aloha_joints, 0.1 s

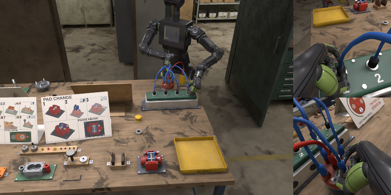R joints 64 -5 -89 81 5 -72 144, 526 210 112, 39 68 -63, 87 -49 1, 4, tips 22 33 105, 20 59 108, 6 45 63, -11 43 56, -22 41 51. L joints 52 61 -52 75 60 -42 64, 627 438 116, 35 -43 -83, -78 -62 0, 7, tips 19 -31 106, 22 -62 108, 7 -44 66, -10 -40 59, -21 -40 53. Torso joints 466. Base. Camera 2116 1030 1106, -70 -46 -55, -54 84 0
[0.908, 1.067, -0.909, 1.313, 1.055, -0.728, 1.113, 0.07, 0.019, -0.031, 0.106, 0.022, -0.062, 0.108, 0.007, -0.044, 0.066, -0.010, -0.040, 0.059, -0.021, -0.040, 0.053, 1.109, -0.089, -1.556, 1.420, 0.080, -1.261, 2.520, 0.04, 0.022, 0.033, 0.105, 0.020, 0.059, 0.108, 0.006, 0.045, 0.063, -0.011, 0.043, 0.056, -0.022, 0.041, 0.051, 0.466, 0.000, 0.000, 0.000]

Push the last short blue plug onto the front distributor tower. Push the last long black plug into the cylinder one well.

[0.894, 1.046, -0.915, 1.282, 1.049, -0.705, 1.101, 0.00, 0.020, -0.045, 0.099, 0.021, -0.047, 0.100, 0.007, -0.044, 0.064, -0.010, -0.041, 0.057, -0.021, -0.041, 0.052, 1.091, -0.094, -1.569, 1.393, 0.083, -1.244, 2.525, 0.00, 0.019, 0.046, 0.099, 0.021, 0.042, 0.099, 0.006, 0.045, 0.063, -0.011, 0.043, 0.056, -0.021, 0.041, 0.052, 0.465, 0.000, 0.000, 0.000]
